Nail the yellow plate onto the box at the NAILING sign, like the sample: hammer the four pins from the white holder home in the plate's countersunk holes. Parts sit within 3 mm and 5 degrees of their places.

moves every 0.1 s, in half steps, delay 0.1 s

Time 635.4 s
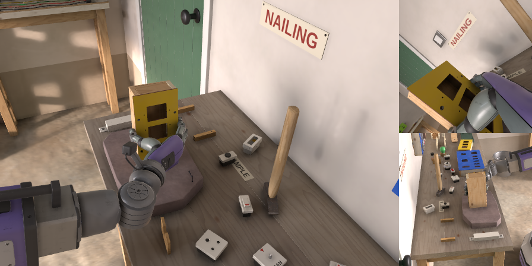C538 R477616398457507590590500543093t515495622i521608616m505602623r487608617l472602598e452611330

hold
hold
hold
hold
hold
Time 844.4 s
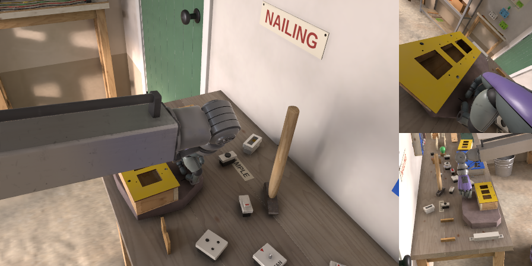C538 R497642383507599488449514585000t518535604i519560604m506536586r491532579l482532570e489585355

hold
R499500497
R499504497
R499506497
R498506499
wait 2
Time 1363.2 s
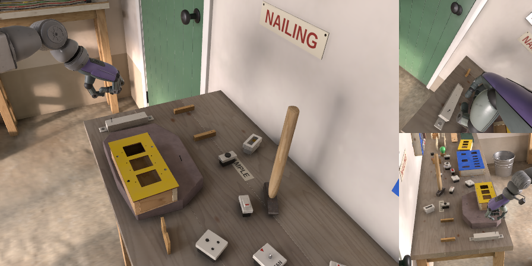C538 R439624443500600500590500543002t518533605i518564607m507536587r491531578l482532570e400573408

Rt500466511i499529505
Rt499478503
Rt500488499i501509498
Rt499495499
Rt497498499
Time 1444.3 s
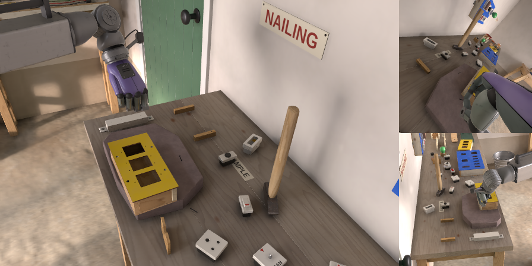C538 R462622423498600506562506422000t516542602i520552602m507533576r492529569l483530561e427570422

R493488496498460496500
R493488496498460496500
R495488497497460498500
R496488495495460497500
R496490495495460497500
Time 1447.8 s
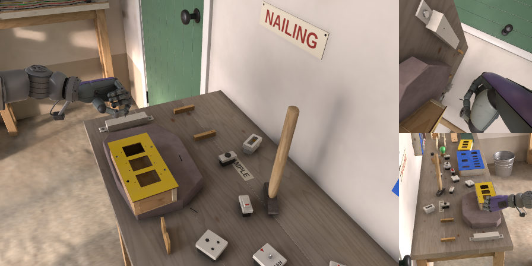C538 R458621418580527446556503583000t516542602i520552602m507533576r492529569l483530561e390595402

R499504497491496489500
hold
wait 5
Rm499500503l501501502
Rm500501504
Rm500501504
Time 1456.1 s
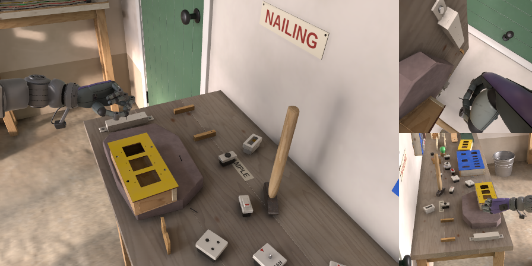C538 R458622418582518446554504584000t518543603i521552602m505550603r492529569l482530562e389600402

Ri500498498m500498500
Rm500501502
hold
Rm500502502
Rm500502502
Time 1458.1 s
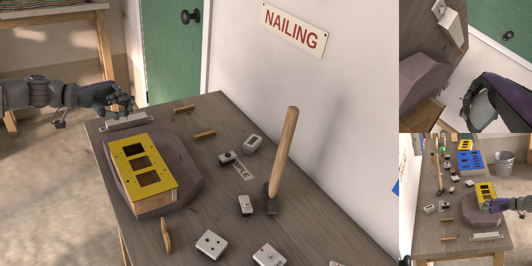C538 R458622418582518446554504584000t517543603i520552603m505556612r492529569l482530562e389600402

hold
Rm500502502
hold
hold
Rm500501501
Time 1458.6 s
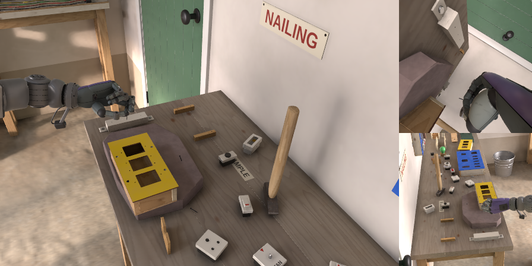C538 R458622418582518446554504584000t517543603i520552603m505558614r492529569l482530562e389600402

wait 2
Rm500501501
hold
Rm500501501
Rm500501501
Rm500501501
Rm500501501l501500501
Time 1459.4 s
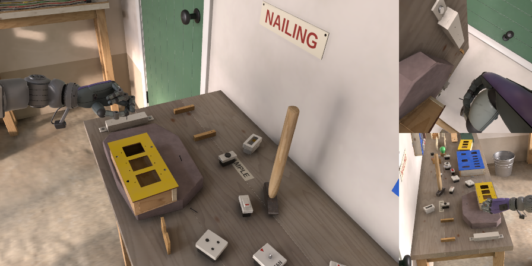C538 R458622418582518446554504584000t517543603i520552603m505560616r492529569l482530562e389600402

Rm500501501
Ri500499499m500501501
Rm500501501
Rm500501501
Rm500501501
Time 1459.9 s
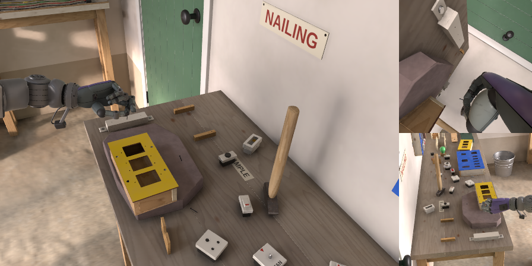C538 R458622418582518446554504584000t517544603i520553603m504561618r492529570l483529563e389600402

Rm500501501
Rm500501501
Rm500501501
Rm500501501
Rm500501501
Rm500501501
Rm500502501
hold
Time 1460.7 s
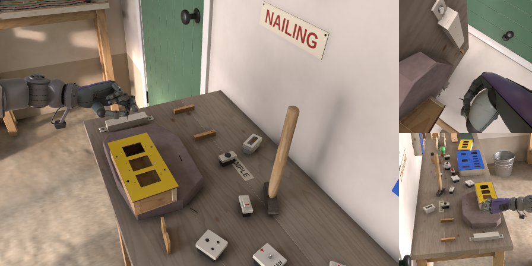C538 R458622418582518446554504584000t517544603i520553603m504565621r492529570l483529563e389600402

Rm500501501
Rm500501501
hold
Rm500501501
Rm500501501
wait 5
R499506497
R499514497
R501522498
R501526498
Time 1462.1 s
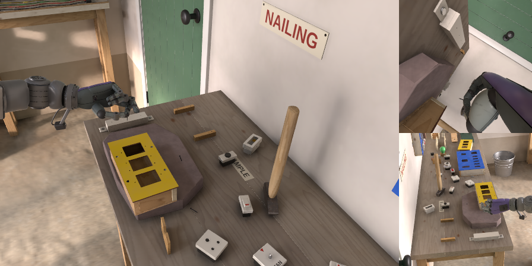C538 R458623418582518446554504584001t517544603i520553603m504568623r492529570l483529563e389601402

R501528498
R499528497
R499528497
R499526497
R499524497
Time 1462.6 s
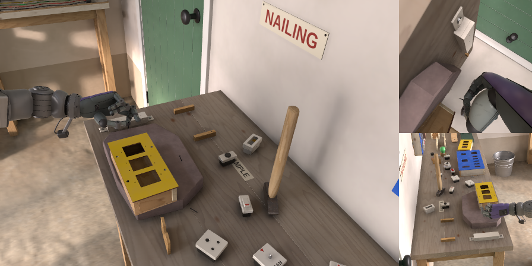C538 R458630418582518446554504584001t517544603i520553603m504568623r492529570l483529563e389607402

R499520497
R501512498
hold
hold
hold
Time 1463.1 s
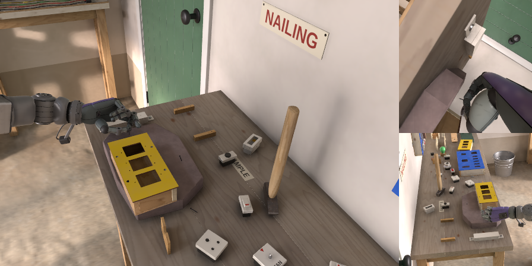C538 R458635418582518446554504584001t517544603i520553603m504568623r492529570l483529563e389611402

hold
Ri500500499m501489493r499502508l500503508
Rt501503500i501497498m502469464r499502507l500503507
Rt501505499i501496497r500501502l500502503
Rr500499496l501500498
Ri500495497l501499496
Rm501498496r500499496l501500497
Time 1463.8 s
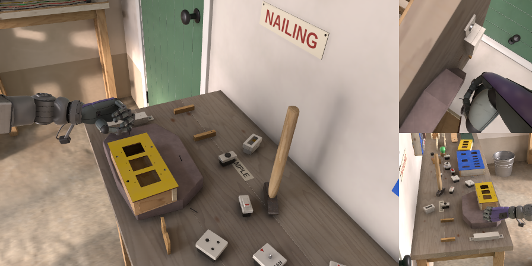C538 R458635418582518446554504584000t518545603i520553603m506538591r492531575l482531567e389611402

Rm501498496r500499496l501500498
Rm500498496
Rm500498496r500500497l501500499
Rm500498496
Rm500498496
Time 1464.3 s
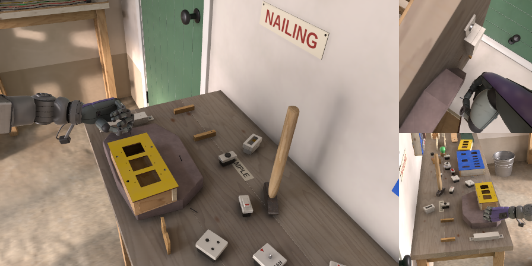C538 R458635418582518446554504584000t517545604i519554603m506535584r492530570l482531563e389611402

Rm500498496
Rm500499496
hold
hold
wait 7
Rr500500499l501500501
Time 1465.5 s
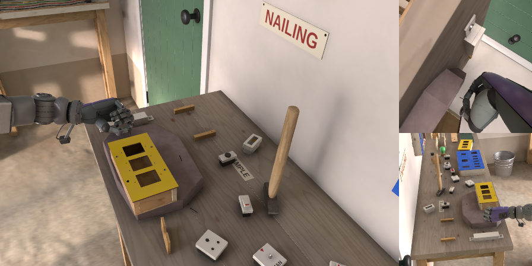C538 R458635418582518446554504584000t517545604i519554603m507533579r492530571l483531563e389611402

Rr499500500l501500502
Rm500500501r500500501
hold
Rm500501501
Rl501501501
hold
Rm499499503
Rm499501505
hold
Rm500501505
hold
Rm500500503
Rm500500504
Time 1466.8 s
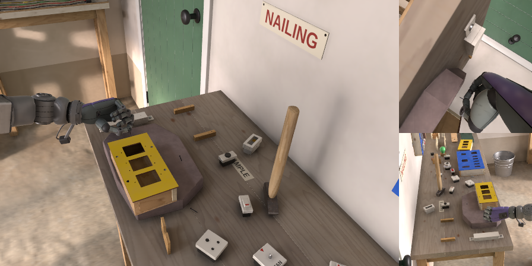C538 R458635418582518446554504584000t517545604i519554603m506534586r492530571l483531564e389611402

hold
hold
hold
Rm500501504l500498500
hold
hold
Rm500501503l501499501
Rm500501503l501500502
Rl501500502
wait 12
Rm499500503
hold
hold
Rm500501503
Rm500501503
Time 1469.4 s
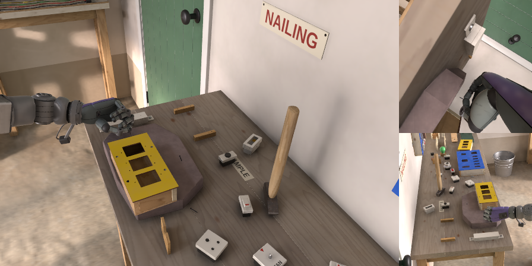C538 R458635418582518446554504584000t518544604i520553603m505535591r492530572l483529565e389611402

hold
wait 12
Rm500501503
hold
hold
hold
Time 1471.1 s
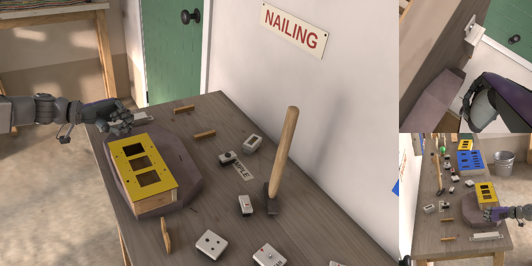C538 R458635418582518446554504584000t518544604i520553603m506535592r492530572l483529565e389611402

hold
hold
hold
hold
hold
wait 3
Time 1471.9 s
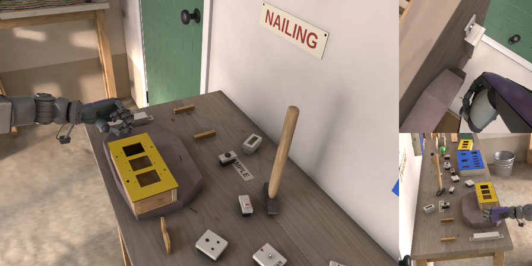C538 R458635418582518446554504584000t518544604i520553603m506535592r492530572l483529565e389611402

hold
hold
hold
hold
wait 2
Rm500501503
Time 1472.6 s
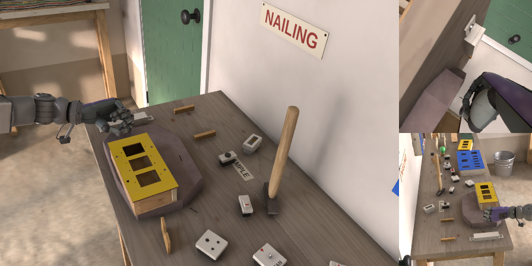C538 R458635418582518446554504584000t518544604i520553603m506535592r492530572l483529565e389611402

hold
hold
Rm500501503
hold
hold
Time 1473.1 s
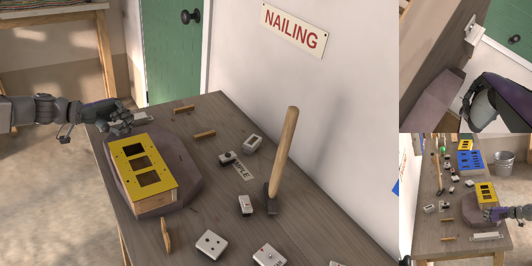C538 R458635418582518446554504584000t518544604i520553603m506535593r492530572l483529565e389611402

hold
hold
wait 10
Rm500501503
hold
hold
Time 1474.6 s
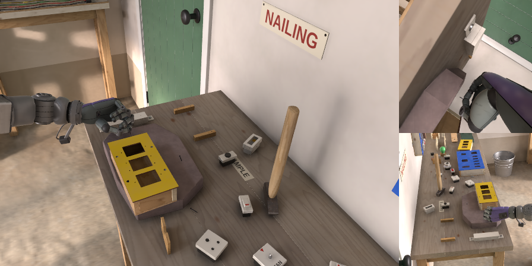C538 R458635418582518446554504584000t518544604i520553603m506535593r492530572l483529565e389611402

hold
hold
hold
hold
hold
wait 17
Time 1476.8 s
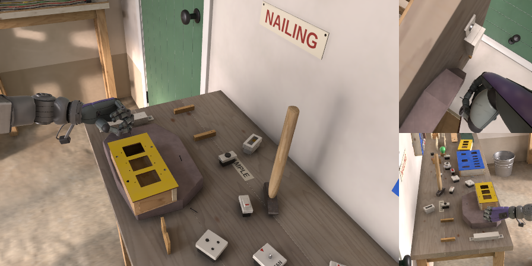C538 R458635418582518446554504584000t518544604i520553603m506535593r492530572l483529565e389611402

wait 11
Rm500501503
hold
hold
hold
Rm500501504
hold
hold
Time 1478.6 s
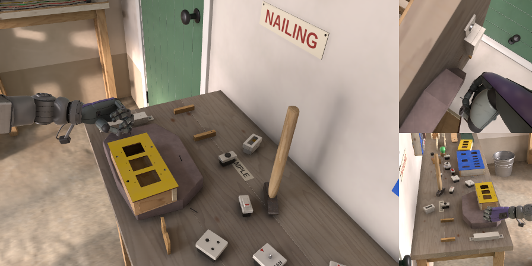C538 R458635418582518446554504584000t518544604i520553603m506534593r492530572l483529565e389611402

hold
hold
R498488499
R498478499
R499468497
R499462497
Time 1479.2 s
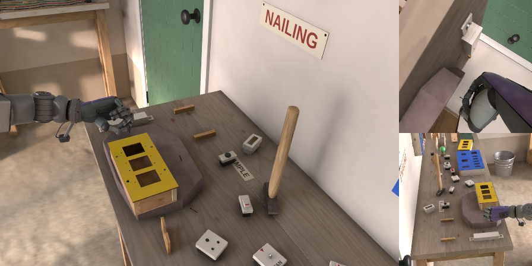C538 R458633418582518446554504584000t519544604i520553603m506534594r492530572l483529565e389610402

R499458497
R501456498
R501464498
R499472497
R499484497
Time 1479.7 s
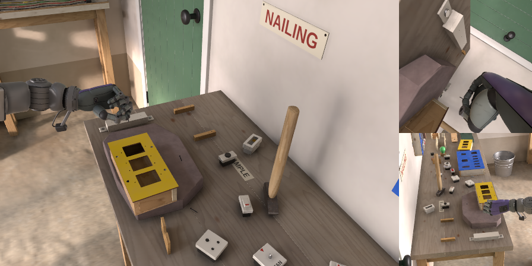C538 R458624418582518446554504584000t519544604i520553603m506534594r492530572l483529565e389602402

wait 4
Rm500502505
hold
hold
Rm500503506
Rm499508509
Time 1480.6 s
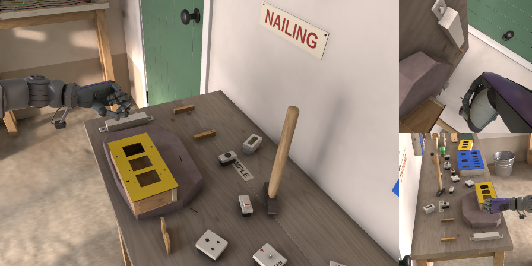C538 R458622418582518446554504584000t519544604i520553603m506534595r492530572l483529565e389600401

Rm499508509
Rm499509509
Rm500509508
Rm500509508
Rm501508507
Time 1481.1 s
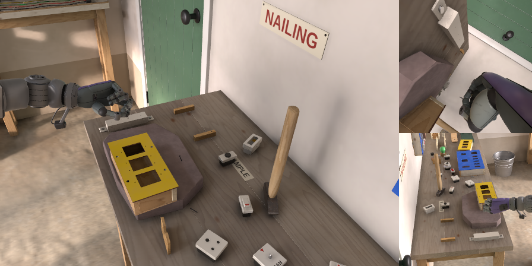C538 R458622418582518446554504584000t518545604i520554604m504541604r492530572l483529565e389600401

Rm500507506
Rm500504505
Rm499504504
Rm500504504
Rm500504504
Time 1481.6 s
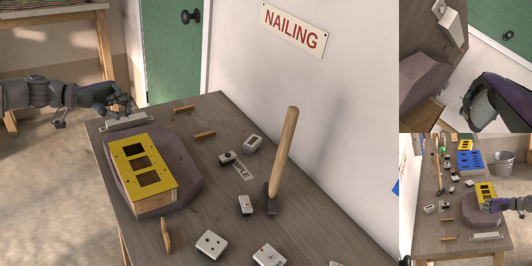C538 R458622418582518446554504584000t518545604i520554604m505550613r492530572l483529565e389600401

hold
Rm500503503
Rm500500502
Rm500492498
hold
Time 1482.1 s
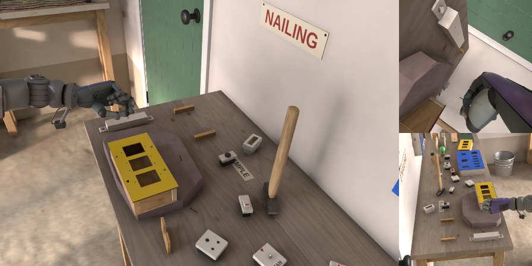C538 R458622418582518446554504584000t518545604i519554604m505554618r492530572l483529565e389600401

Rm500492496
hold
hold
hold
hold
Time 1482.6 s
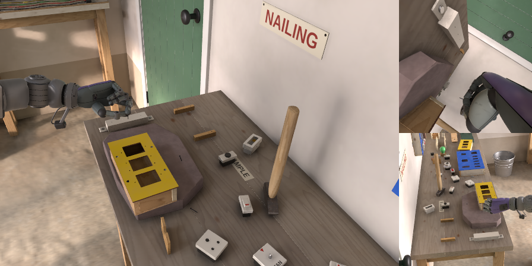C538 R458622418582518446554504584000t518545604i519554604m504544614r492530572l483529565e389600401

hold
hold
hold
hold
hold
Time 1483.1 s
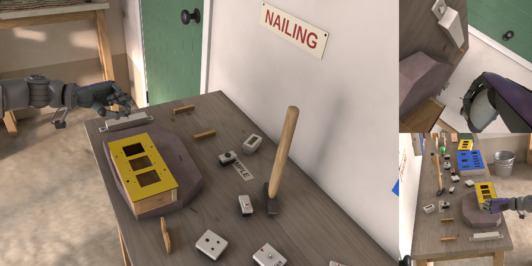C538 R458622418582518446554504584000t517545604i519554604m504544614r492530572l483529565e389600401

hold
hold
hold
hold
hold
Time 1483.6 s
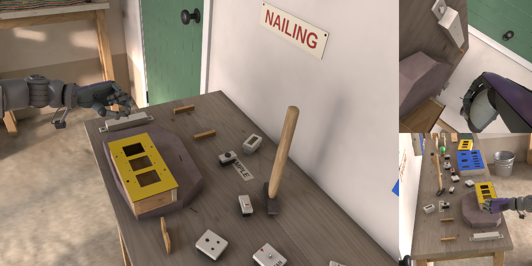C538 R458622418582518446554504584000t517545604i519554604m504544614r492530572l483529565e389600401

hold
hold
hold
hold
hold
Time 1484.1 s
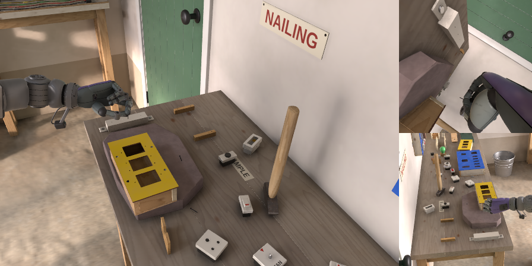C538 R458622418582518446554504584000t517545604i519554604m504544614r492530572l483529565e389600401

hold
hold
hold
hold
hold
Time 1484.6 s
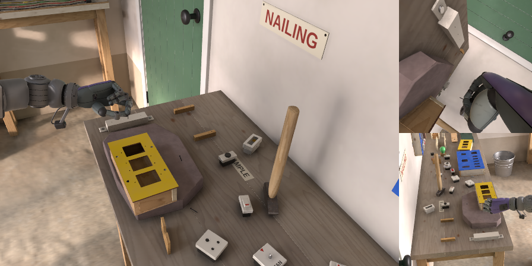C538 R458622418582518446554504584000t517545604i519554604m504544614r492530572l483529565e389600401

hold
hold
hold
hold
hold
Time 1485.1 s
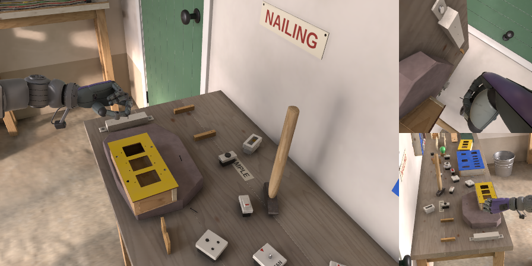C538 R458622418582518446554504584000t517545604i519554604m504544614r492530572l483529565e389600401

hold
hold
hold
hold
hold
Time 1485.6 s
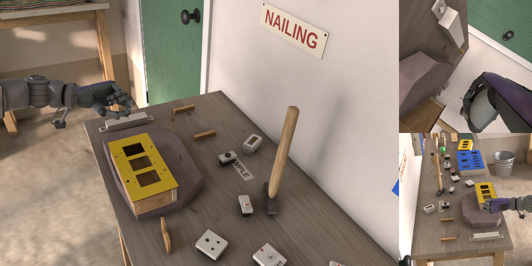C538 R458622418582518446554504584000t517545604i519554604m504544614r492530572l483529565e389600401

hold
hold
hold
hold
hold
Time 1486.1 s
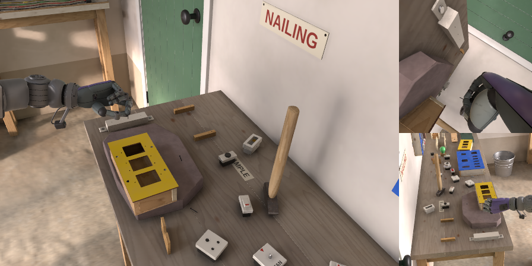C538 R458622418582518446554504584000t517545604i519554604m504544614r492530572l483529565e389600401

hold
hold
Rm500504504
hold
hold
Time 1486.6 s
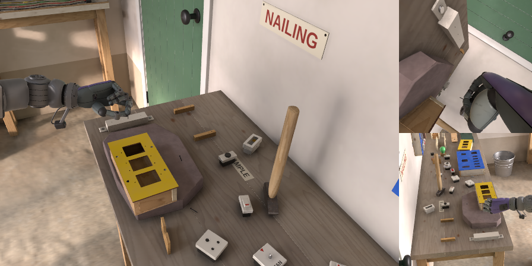C538 R458622418582518446554504584000t517545604i519554604m504545615r492530572l483529565e389600401

hold
hold
hold
hold
hold
